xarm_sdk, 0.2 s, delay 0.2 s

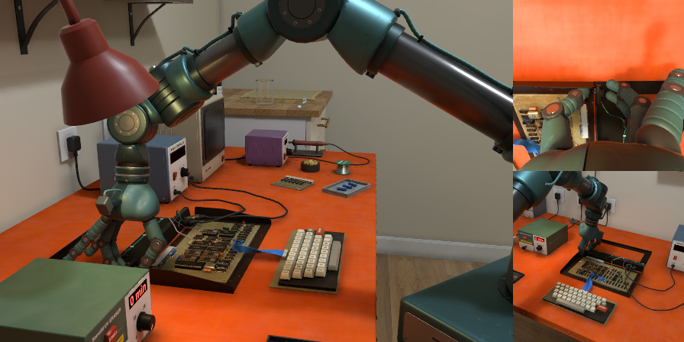R 501 493 28, -15 14 -98, 70 72 -1, 26, tips 0 -24 144, 35 102 130, 12 20 146, -12 20 146, -35 100 131. Camera -307 740 429, 81 -51 -27, -53 -85 0
arm.set_servo_cartesian([500.7, 492.8, 27.8, -179.7, -12.1, 135.8])
arm.set_gripper_position(176)
arm.move_thumb(0.0, -24.2, 144.2)
arm.move_index(34.5, 101.6, 130.2)
arm.move_middle(11.5, 20.2, 146.4)
arm.move_ring(-11.5, 19.9, 146.5)
arm.move_little(-34.5, 100.4, 131.2)

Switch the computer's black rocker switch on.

arm.set_servo_cartesian([500.7, 492.9, 27.9, -179.7, -12.1, 135.7])
arm.set_gripper_position(78)
arm.move_thumb(0.0, -16.8, 144.3)
arm.move_index(34.5, 103.2, 129.4)
arm.move_middle(11.5, 12.1, 146.4)
arm.move_ring(-11.5, 11.9, 146.5)
arm.move_little(-34.5, 103.0, 128.6)
